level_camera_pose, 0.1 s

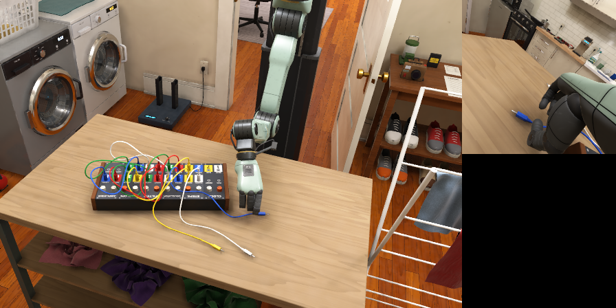R 135 961 974, 8 99 -13, 3 -13 -99, 13, tips 22 34 129, 23 79 131, 7 52 90, -14 49 79. Base. Camera 993, 4 60 80, 100 -6 0
R534740494508599487503487401013t500500500i500500500m500500500r500500500 B500500500

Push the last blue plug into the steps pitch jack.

R536743494510599487505487401012
